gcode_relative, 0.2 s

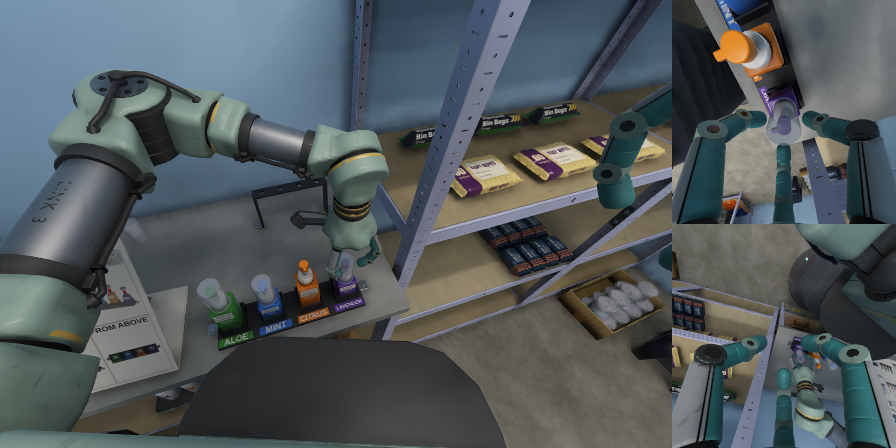R 229 -221 1314, 0 0 -100, -8 100 0, 45, tips 0 -31 147, 26 15 146, -26 15 146. L 399 -9 988, -1 2 -100, 87 49 0, 45, tips 0 32 145, 27 -16 146, -24 -14 145. Base. Camera 103 1 1446, 65 2 -76, 4 -100 0

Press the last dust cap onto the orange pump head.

T1 G91 G1 X0.0 Y0.0 Z0.0 A0.0 B0.0 C0.0 S45.1
T2 G91 G1 X1.7 Y7.0 Z33.9 A-0.4 B0.1 C1.0 S51.6
T2 M100 (thumb) 0.0 -5.0 0.1
T2 M100 (index) -3.3 1.6 1.0
T2 M100 (middle) 4.3 1.6 0.1
